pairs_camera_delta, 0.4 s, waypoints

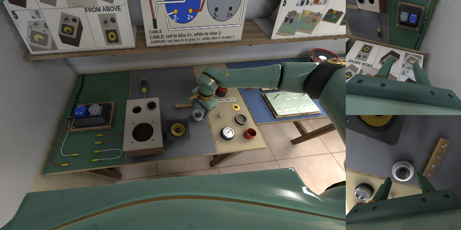R 134 -21 639, 0 51 86, -59 -69 41, 66. L -464 -294 317, 9 28 96, -99 10 6, 53. Base. Head -5 59. Camera 596, 0 -51 -86

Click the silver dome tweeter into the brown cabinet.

R: position x=-3 y=+6 z=+6 rotation rx=+0.2 ry=+0.0 rz=+0.0 | L: position x=+0 y=+0 z=+0 | base forward=+0 left=+0 turn_left=+0.0
